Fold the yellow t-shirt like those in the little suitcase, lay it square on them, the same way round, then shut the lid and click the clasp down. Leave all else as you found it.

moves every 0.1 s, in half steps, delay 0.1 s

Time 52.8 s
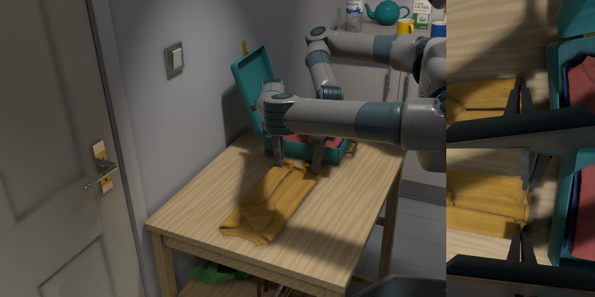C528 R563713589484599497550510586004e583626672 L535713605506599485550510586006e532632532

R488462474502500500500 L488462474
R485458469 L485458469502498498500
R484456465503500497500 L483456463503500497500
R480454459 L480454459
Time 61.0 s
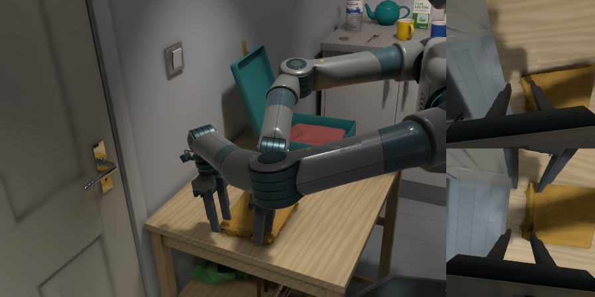C528 R513709501489599506550501587052e547623577 L485709517511599494550500587052e519629448

L509492510
hold
L503496503
hold
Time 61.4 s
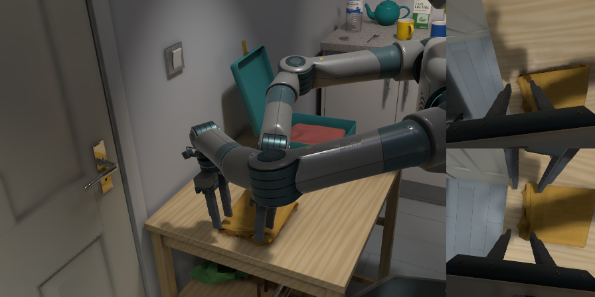C528 R514707503489599506550500587052e546622578 L486707519510599494550500587052e519628449

hold
R502502502500500500503 L502502502500500500503
R503506503 L502506502502500500500
R505512503503500497500 L503512503503500497500
R505516503505500497500 L502516502505500497500
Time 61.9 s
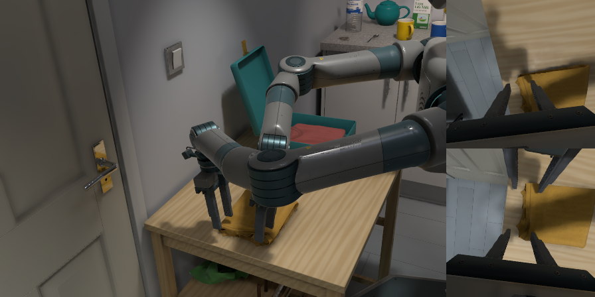C528 R514708503489599506550500587055e546622578 L486708519511599494550500587055e519629449

R504520501505500497500 L503520503505500497500
R504522501505500497500 L504522501506500499500e502514498
R505522503505500497500 L503522503508500498500e502514498
R505522503507500494500 L503522503508500498500
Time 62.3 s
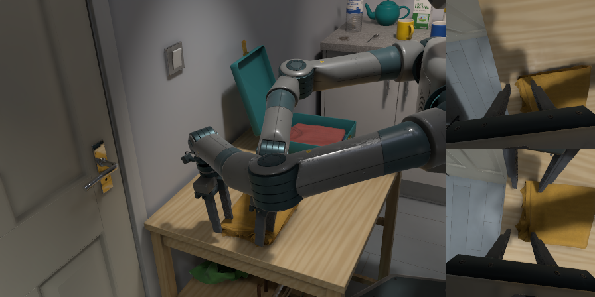C528 R514711504491599509550497587055e547624576 L486711520512599497550497587055e519631449

R505522503 L503522503507500496500
R505522503505500497500 L503522503507500496500
R505518503505500497500 L505518503
R502514502 L502514502504500499500
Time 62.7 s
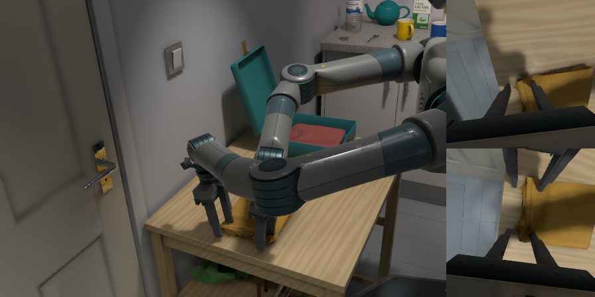C528 R514715504494599512550492586055e547627573 L486715520514599501550492586055e519633448

R502508502 L502508502
hold
hold
R503506503500500500500 L505506503
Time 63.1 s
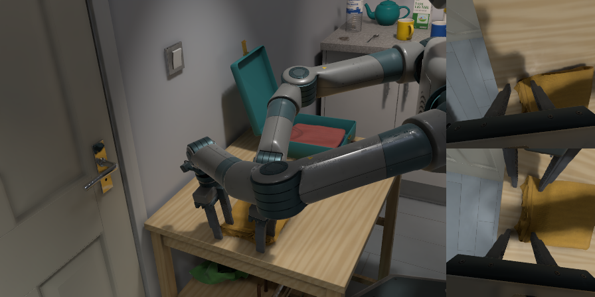C528 R514716504495599514550490586055e548628571 L486716520515599503550490586055e520634447

R505506505500500500495 L505506505500500500495
R506506507502500500500 L508506506502500498500
R506506509502500500495 L508506506502500498495
R506506509502500500495 L508506506502500498500
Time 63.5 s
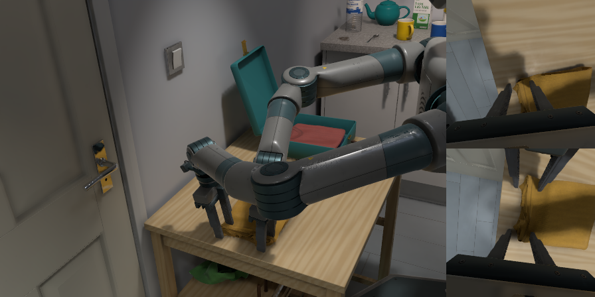C528 R515716505496599516550489586046e548628571 L487716521515599505549488586045e520635447

R506506509502500498495 L506506507502500498495
R506506509503500497500 L508506508503500497500
R506506509503500497495 L508506508503500497495
R506506509505500497500 L509506510505500497500
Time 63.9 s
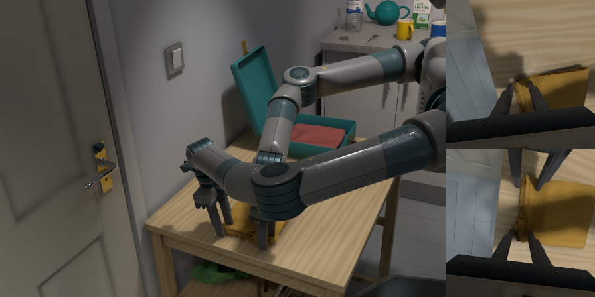C528 R515716506497598517549486586037e548628571 L487716522517598506549486586036e520635447

R506506509505500497495 L509506510505500497495
R509506510505500497500 L509506512505500497500
R507506511505500497495 L509506510505502497495
R509506512 L509506512
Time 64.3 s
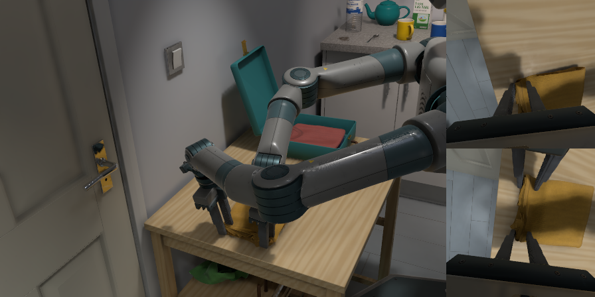C528 R516716506499598520549483585027e548628569 L488716523518598509549483586027e520636446

R507506511502500500495 L509506510502500498495
R507504513 L509506510
R507504511500500500495 L508504508500500500495
R507504511 L508504508
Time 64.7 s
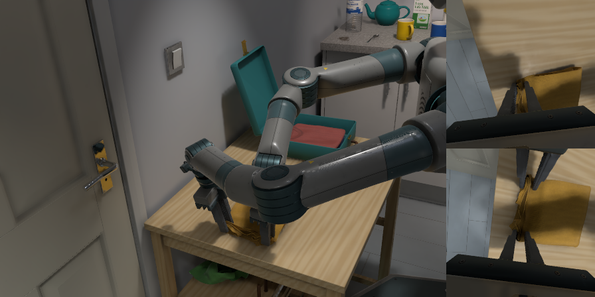C528 R517716508499598522549481585018e548628569 L488716524519598511549481585018e520637446

R506504509500500500495 L508504506500500500495
R506504509 L508504506
R504504507500500500496 L508506506500500498496
hold
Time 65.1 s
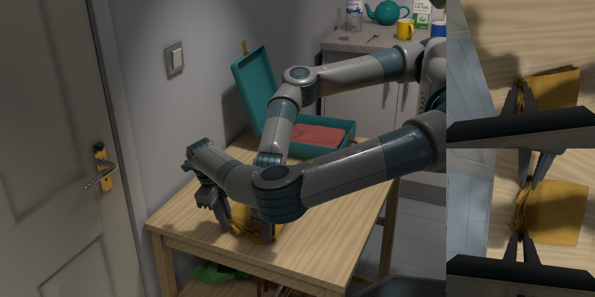C528 R517716509499598522549481585011e548628570 L489716525519598511549481585012e520637446

R503506503500500500497 L505506503498500500497
R503506503
L504506501498500500497
hold
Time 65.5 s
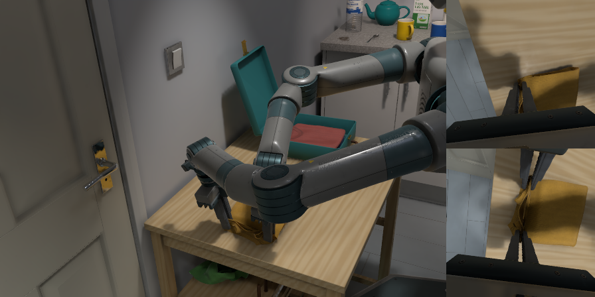C528 R517716509499598522549481585008e548627570 L489716525519598511549481585008e520637447

R503506503498500500497
R503506503498500500505
R500506502498500500505 L502508502500502500497
hold
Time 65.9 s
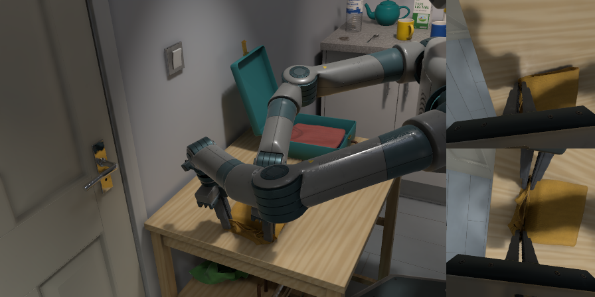C528 R518716509499598522549481585007e548627571 L489716525519598511549481585007e520636447

hold
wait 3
R502502502 L504502501
R502496502 L504498501498500500500
R503492503498500500500 L504492501496500501500
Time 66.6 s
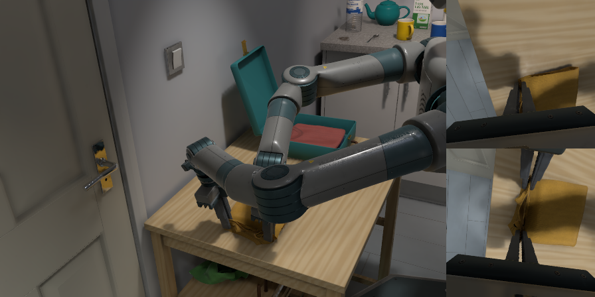C528 R518716509499598522549481585006e548627571 L489716525519598511549481585007e520637447

R503486503496500501500 L505488503
R503482505495500503500 L505482505495500503500
R506478507495500503500 L506480507495500503500
R506478507495500503500 L506478507493500504500
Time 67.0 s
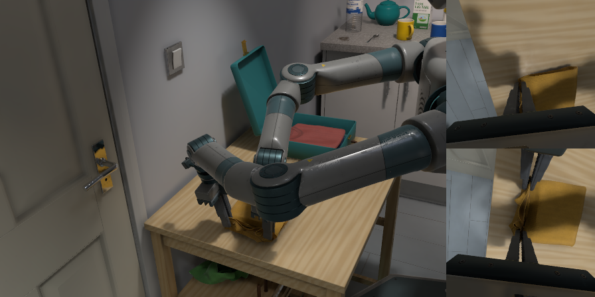C528 R517714509498598520549484585006e547626573 L489714526518598509549483585007e520635447

R506478507495500503500 L506478507
R505482505 L505482505497500503500
R503486505 L503486503
L503490503
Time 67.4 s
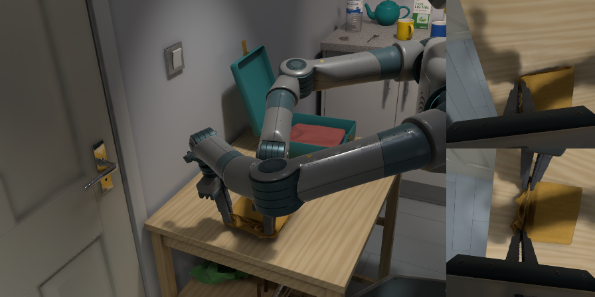C528 R518711510497598517549487586006e547624577 L490711527517598507549486586007e519633448

hold
L502496502
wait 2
R504496501 L502496502
R505494503 L503494503498500500500e497490507
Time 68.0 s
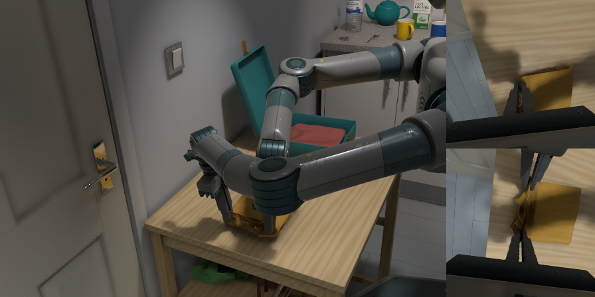C528 R518710510497598517549487586006e547623577 L490710527517598506549486586007e519633448

R505488505 L505488505e496488509
R506484509498500500500 L506484509
R509478512 L509478512498500500500
R512472516498500500500 L510472516
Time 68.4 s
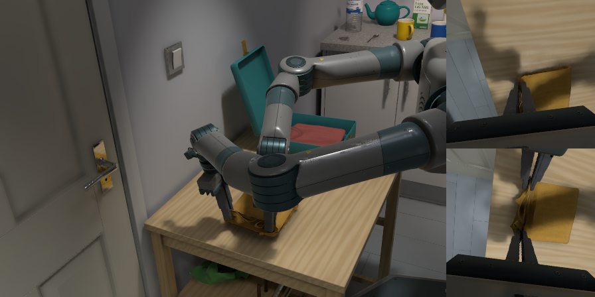C528 R519709511496598517549487586006e546622578 L490709527517598506549487586007e519631449

R513466522498500500500e498472527 L513466522497500503500e498494511
R516460525498500500500 L516460525e493482522
R519456529496500501500 L519456530497500503500
R520454532 L520454532496500501500
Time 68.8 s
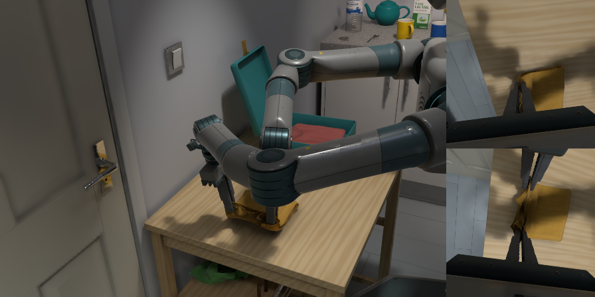C528 R520704514496599516549488586006e546618583 L492704531516599505549488586007e518629451

R520452534496500501500 L520452534496500501500
R523450536 L523450536496500501500
R523450536497500503500 L523450536496500501500
R523450538 L523448536497500503500
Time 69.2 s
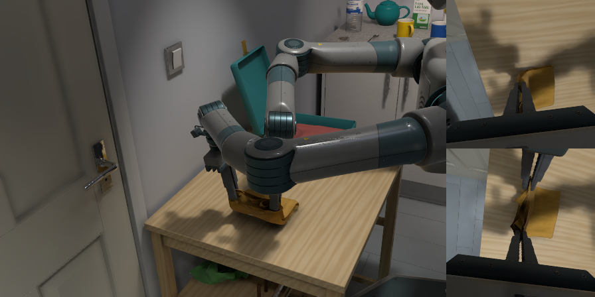C528 R523697519495599514549491586006e546612590 L495697535515599503549490586007e517625455

R523450540497500503500 L523450538497500503500
R523450540 L523450540495502503500
R523450540496500501500 L523450540e495470540
R523450540 L523450540496500501500e495468542
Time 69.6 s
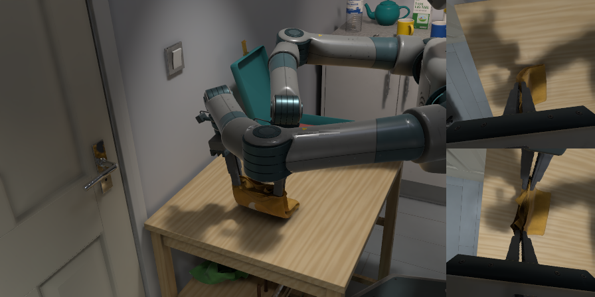C528 R527688526493599512550493587006e547607599 L499688542513599500550493586007e516620460

R525452539496500501500 L523450540496500501500e497466542
R525452539 L525450539496500501500
R526450541497500503500 L526450541496500501500
R526450541 L524448542497500503500
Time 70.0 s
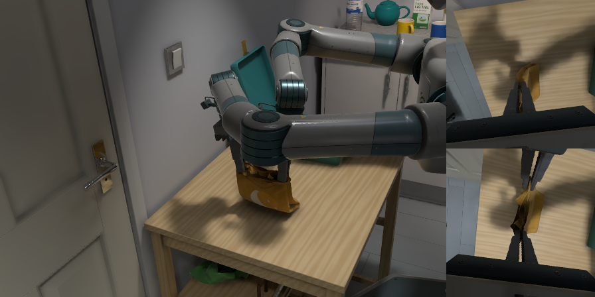C528 R530681532492599510550495587006e549601607 L502681548513599498550495587007e516615466

R526450543497500503500 L526450541497500503500
R526452543 L526450541497500503500
R526452541496500501500 L525454539496500501500
R523454538 L523456538496500501500
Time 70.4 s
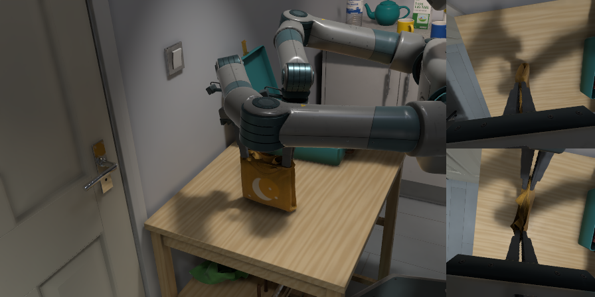C528 R534673539490599508550498587006e551596615 L506673555512599497550497587007e516610473

R522460534498500500500 L522460534496500501500
R519466530498500500500 L519464530
R516470525 L516470525497500503500
R513476520498500500500 L513474520
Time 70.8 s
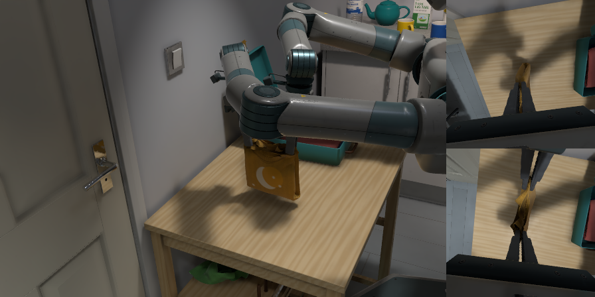C528 R537667544490599506550499587006e554592622 L509667560511599495550499587007e516606480

R509482514 L510482516
R508488508 L508488508
R505492505 L505492505
R504496501500500502500
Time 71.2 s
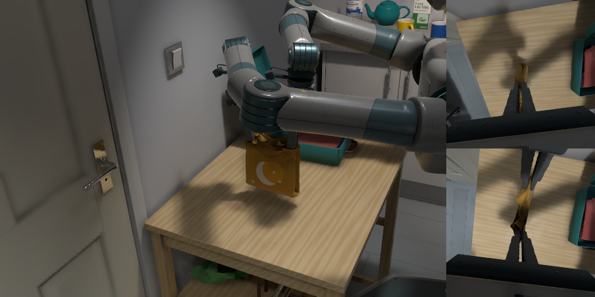C528 R539664546490599506550500587006e556591626 L510664562510599494550500587007e517604483

hold
R502498500
hold
hold
